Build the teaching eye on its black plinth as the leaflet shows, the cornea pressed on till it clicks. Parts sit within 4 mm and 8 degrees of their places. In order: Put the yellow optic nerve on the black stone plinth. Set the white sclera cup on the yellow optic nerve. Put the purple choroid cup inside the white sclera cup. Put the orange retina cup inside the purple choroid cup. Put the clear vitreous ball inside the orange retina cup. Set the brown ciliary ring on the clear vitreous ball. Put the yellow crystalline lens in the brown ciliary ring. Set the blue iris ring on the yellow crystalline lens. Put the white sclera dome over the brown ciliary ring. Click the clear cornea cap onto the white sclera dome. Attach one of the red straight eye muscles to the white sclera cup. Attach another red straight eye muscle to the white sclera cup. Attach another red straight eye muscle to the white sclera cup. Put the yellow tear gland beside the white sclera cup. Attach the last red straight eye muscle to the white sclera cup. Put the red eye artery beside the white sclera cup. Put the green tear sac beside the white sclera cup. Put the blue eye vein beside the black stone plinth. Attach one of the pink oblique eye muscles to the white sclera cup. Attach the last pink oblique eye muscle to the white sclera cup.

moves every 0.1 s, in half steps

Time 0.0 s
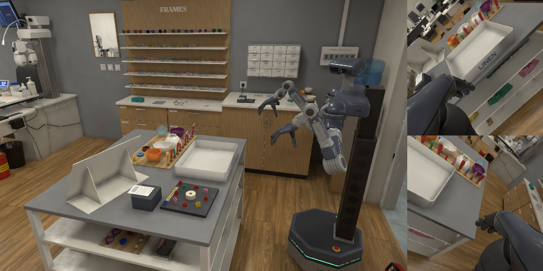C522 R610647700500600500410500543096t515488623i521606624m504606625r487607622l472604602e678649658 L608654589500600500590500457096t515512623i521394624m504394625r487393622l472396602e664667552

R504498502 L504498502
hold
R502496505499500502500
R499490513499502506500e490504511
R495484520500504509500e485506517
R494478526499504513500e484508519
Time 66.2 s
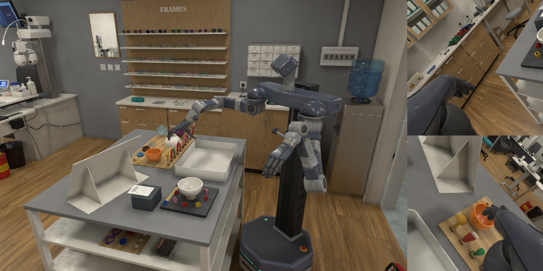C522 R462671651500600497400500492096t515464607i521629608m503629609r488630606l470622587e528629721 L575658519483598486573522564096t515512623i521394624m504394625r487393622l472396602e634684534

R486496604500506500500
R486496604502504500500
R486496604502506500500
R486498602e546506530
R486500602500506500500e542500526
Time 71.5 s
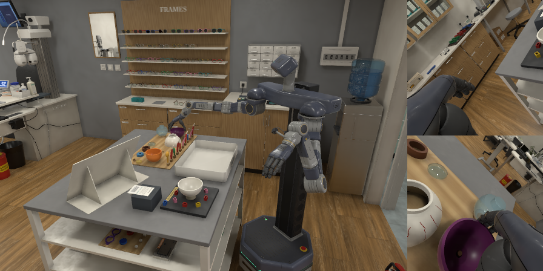C522 R445697759501600500400501510096t516485621i521611621m504610624r488605622l472603603e543643731 L575658519483598486573522564096t515512623i521394624m504394625r487393622l472396602e634684534

R502470496i499488504r500497501e504484506
R502448494t499515503m501487502e508470512
R506436482t498515503
R508432466500498500500
R512434450
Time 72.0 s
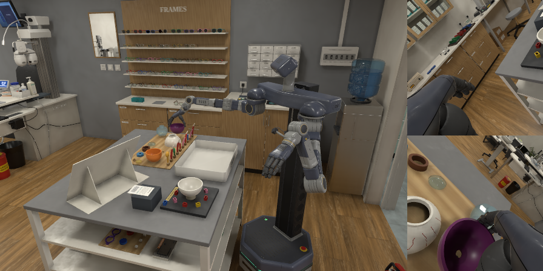C522 R446684755500600500400500509096t516485621i521611621m504610624r487604622l472603603e546637734 L575658519483598486573522564096t515512623i521394624m504394625r487393622l472396602e634684533

R514442432500496500500
R516448418500496500500
R518450408498496500500e520476512
R518456402498494500500e512476508
R518462400500494500500e504480504
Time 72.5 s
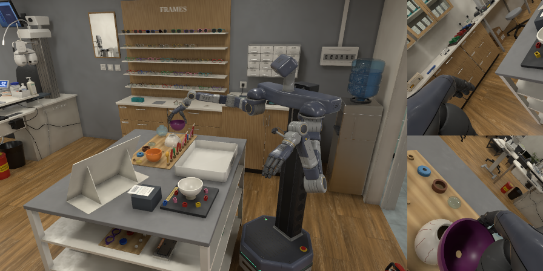C522 R449671732500600500400500506096t516485621i521611621m504610624r487604622l472603603e552632738 L575658519483598486573522564096t515512623i521394624m504394625r487393622l472396602e634684534

R520466398500496500500t497515503i500489503e496484500
R520470398498496500500e492482498
R520472398498494500500e488480496
R520476396500494500500e480480492
R520478396500494500500e474480488
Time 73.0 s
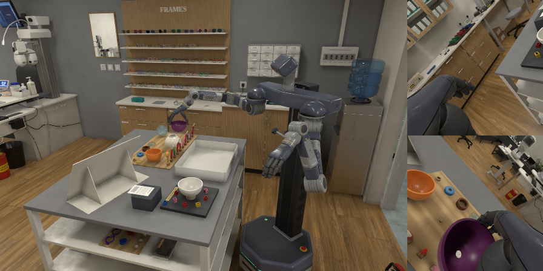C522 R454663704500600500400500501096t514484621i521610621m504609624r487604622l472603603e550626737 L575658519483598486573522564096t515512623i521394624m504394625r487393622l472396602e634684534

R518478396e468480484
R518480394500496498500e462482480
R520484394500494498500e458484476
R520484396500494500500e456484472
R520484396500494500500e452482466
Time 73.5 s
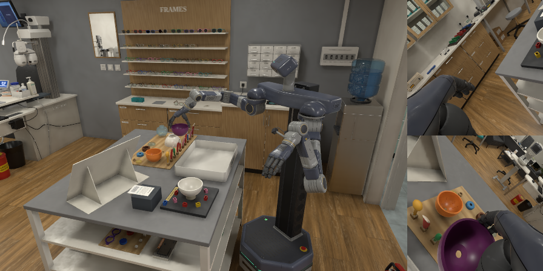C522 R458659675500600501400500496096t514484621i521610621m504609624r487604622l472603603e540621731 L575658519483598486573522564096t515512623i521394624m504394625r487393622l472396602e634684534

R520486394498494500500t499515503i499490503e450478460
R520490394498494500500e448478454
R520490394
R520490396500496500500
R520492396500494500500
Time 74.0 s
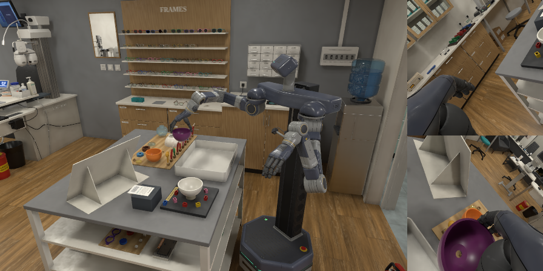C522 R463656646501600500400501492096t514484621i521610621m504609624r487604622l472603603e526617718 L575658519483598486573522564096t515512623i521394624m504394625r487393622l472396602e634684534

R520494396500494500500e450484430
R520496396500494500500t500514503e454482426
R520496394e456488420
R520496396500496502500e460492414
R520498396500494502500e466494412
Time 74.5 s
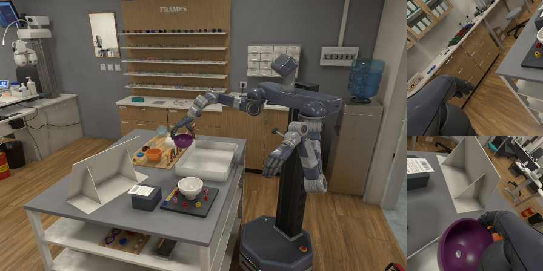C522 R468656617500600500401500487096t516484621i521610621m504609624r487604622l472603603e513613697 L575658519483598486573522564096t515512623i521394624m504394625r487393622l472396602e634684534

R520500396498494500500e472496408
R520502396498494500500e478496406
R520504396
R520504396500496502500
R520508396500494500500
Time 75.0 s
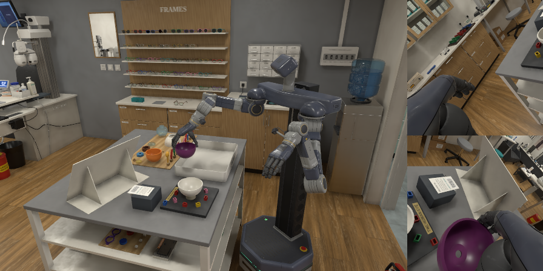C522 R473657588500600500402500482096t516484621i521610621m504609624r487604622l472603603e508613671 L575658519483598486573522564096t515512623i521394624m504394625r487393622l472396602e634684534

R520510398500494500500t498513502m501487502e504506400
R520514398498494502500e512502402
R518516400498494502500
R518520404
R516528410498496500500
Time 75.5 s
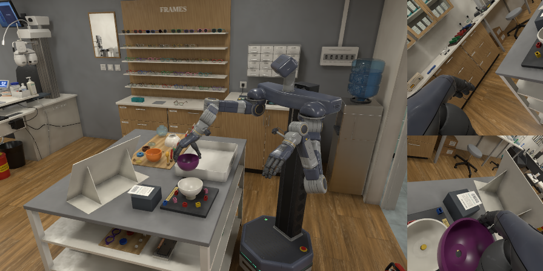C522 R477662560501600500403501478096t516485621i521610621m504610624r487604622l472603603e512615645 L576658519483598486573522564096t515512623i521394624m504394625r487393622l472396602e634684533

R514534424
R510540446500498502500
R508550470500498502500e516524468
R504556490e506524486 Le502500502
R502554500e502526496
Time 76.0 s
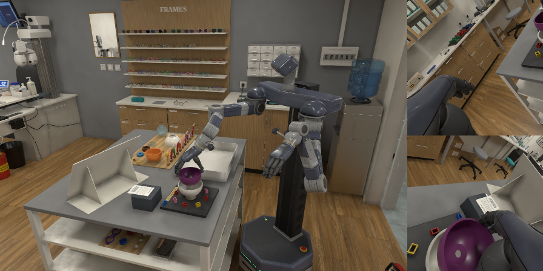C522 R480674546500600501403500475096t516485621i521610621m504610624r487604622l472603603e517622631 L576658518483598486573522564096t515512623i521394624m504394625r487393622l472396602e635684535

R500546504498500500500e500524498
R500520502
hold
hold
R500498504
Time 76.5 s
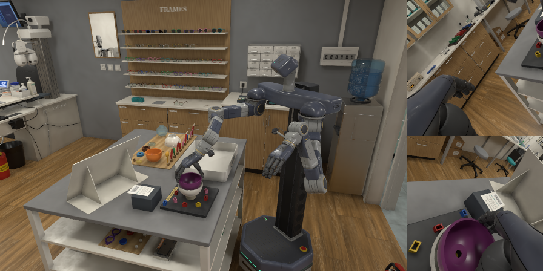C522 R480681546500600500403500475096t516485621i521610621m504609624r487604622l472603603e517625632 L576658519483598486573522564096t515512623i521394624m504394625r487393622l472396602e634684534

Rt497512502m500486502
hold
R500498506
R498498506
hold
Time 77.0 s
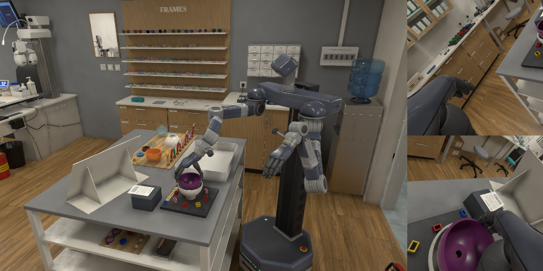C522 R479681546500600500403500475096t515485621i521610621m504609624r487604622l472603603e517625632 L576658519483598486573522564096t515512623i521394624m504394625r487393622l472396602e634684534

hold
hold
R504502502
R506506504502500500500
R506508504
R504508502
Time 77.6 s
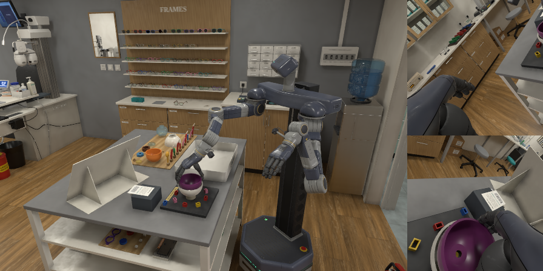C522 R480683546500600501403501475096t515485621i521610621m504609624r487604622l472603603e517626632 L576658519483598486573522564096t515512623i521394624m504394625r487393622l472396602e634684534

R502508502
R502510504
R500510504
R500510504
R502508504
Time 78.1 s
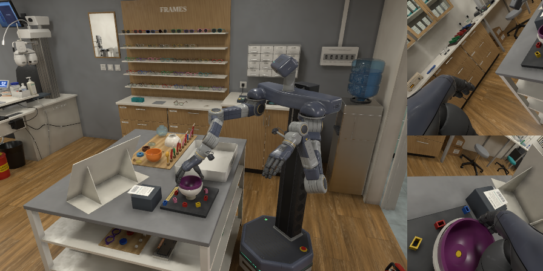C522 R480686546500600501403500475096t515485621i521610621m504609624r487604622l472603603e517627631 L576658519483598486573522564096t515512623i521394624m504394625r487393622l472396602e634684534

R502508504
R502508502
R502498502500500500500
hold
hold
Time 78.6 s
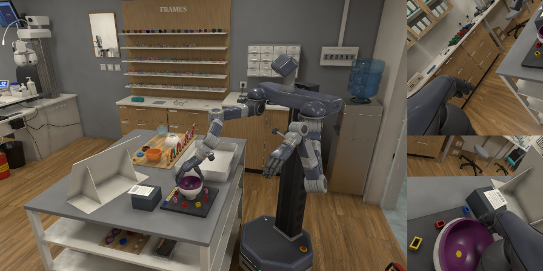C522 R480686546499600501403500475096t515485621i521610621m504609624r487604622l472603603e517628631 L576658519483598486573522564096t515512623i521394624m504394625r487393622l472396602e634684534

hold
R502498504
hold
Rt498509502i500492503m501489502
R502500502t499503501i500497501m500496501r500499500
Rt500499500i500501500m500501500r500501500
Rt500498499i500502499m500502499r500503499l500502499
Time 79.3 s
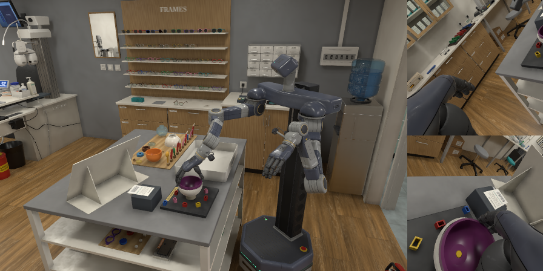C522 R480686546500600501403500475096t515483621i521611621m504610624r487604622l472603603e517628631 L576658519483598486573522564096t515512623i521394624m504394625r487393622l472396602e634684534

R502496504t500497498i500503498m500503498r500504499l500503498
R500478504t499496498i500504497m500504497r500505498l500504497
R498460506t501491495i500510493m500512491r500513492l499514489
R494458516t500492495i500507495m500510492
R486470530t500494496i500505497
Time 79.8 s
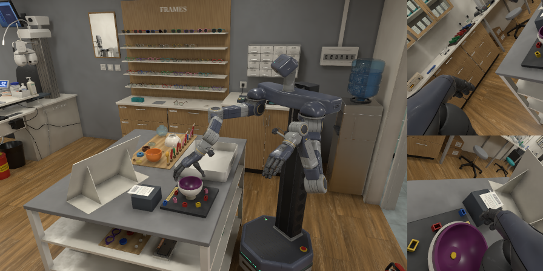C522 R479680547500600501403500475096t516474616i521620615m504621616r487617615l472615594e516625633 L576658519483598486573522564096t515512623i521394624m504394625r487393622l472396602e634684534

R470478552r500506496l500504496
R458484572t500499499e472490564
R450488586t500499499m500499500l500501499e472488578
R448490592i500500499
R448490592
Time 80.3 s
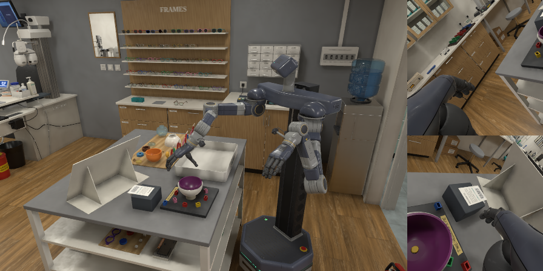C522 R468676567500600501403500475096t515472614i521622614m504622615r487623611l471618591e509623651 L576658519483598486573522564096t515512623i521394624m504394625r487393622l472396602e634684533

R448492590
R448496590e492496574
R448496590
R448496590
R448498590
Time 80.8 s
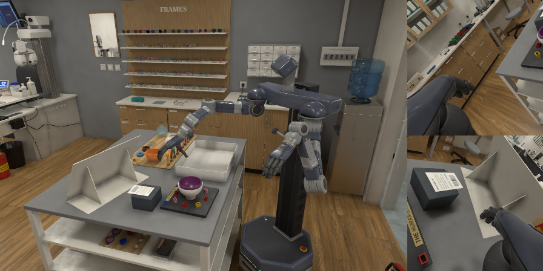C522 R453675591500600501403500475096t515472613i521622613m504622615r487623611l471619591e507623672 L576658519483598486573522564096t515512623i521394624m504394625r487393622l472396602e634684533

R448500592e504506560
R448500592e508504558
R448502590e508506548
R448504588e508510540
R448506588e510512538
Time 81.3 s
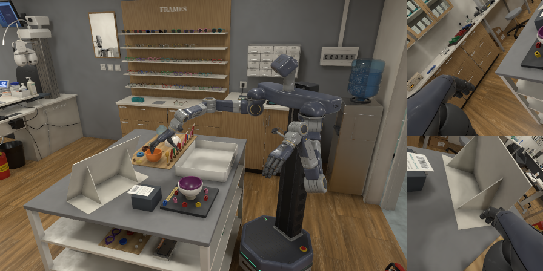C522 R438675616500600501403500475096t515472613i521622613m504622615r487623611l471619591e509625687 L576658519483598486573522564096t515512623i521394624m504394625r487393622l472396602e635684534

R450508590e510514534
R450508590e508516526
R450510588e508516520
R450518588e504514512
R450522586e502518504
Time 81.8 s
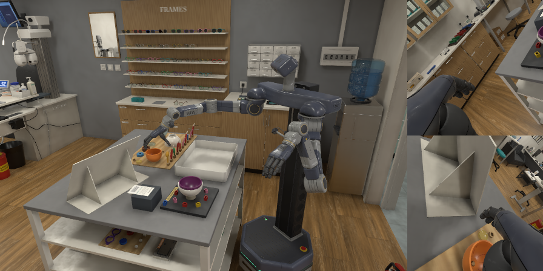C522 R424679640500600501403500475096t515472613i521622613m504622615r487623611l471619591e512629695 L576658519483598486573522564096t515512623i521394624m504394625r487393622l472396602e635684534

R454526580500500500500e500518496
R462534568
R474536546
R486534526
R496520510
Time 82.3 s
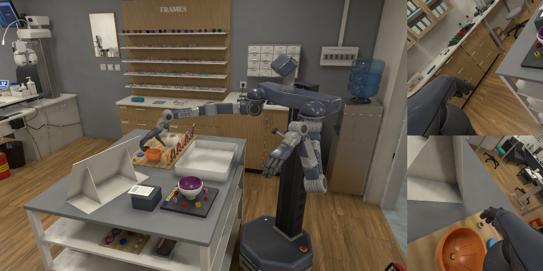C522 R414688656501600500403501475096t515472613i521622613m504622615r487623611l471619591e511634693 L575658519483598486573522564096t515512623i521394624m504394625r487393622l472396602e634684534

hold
hold
hold
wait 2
R504496498
R506494496
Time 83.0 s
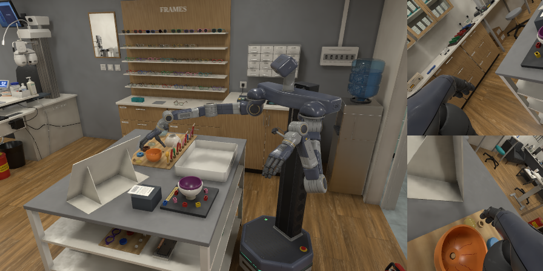C522 R414689656500600501403500475096t515472613i521622613m504622615r487623611l471619591e512635693 L575658519483598486573522564096t515512623i521394624m504394625r487393622l472396602e634684534

hold
hold
R502500500t500501501i500501500r500499501l500498501
R502512500t500505503i500497503m500496503r500495504l501495505
R502524500498500500500i500496503l500495505
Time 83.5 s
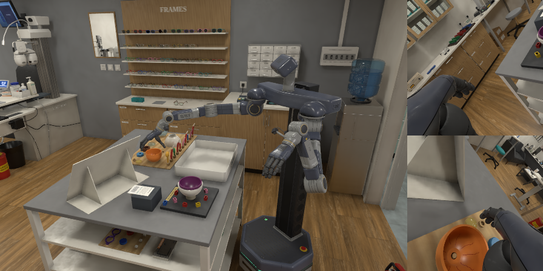C522 R414691656500600500403500475096t515474615i521621615m504620616r487620614l472615595e512635693 L575658519483598486573522564096t515512623i521394624m504394625r487393622l472396602e634684534

R502526500i500494504m500496503r500494504l500495504
R502522500t500502501i500494503m500496503r500494504l500495504
R504512500t500501501i500496503m500496503r500494503l500495504
Rt500502501i500496503m500496503r500495503l500492505
Rt500503502m500496503r500495503
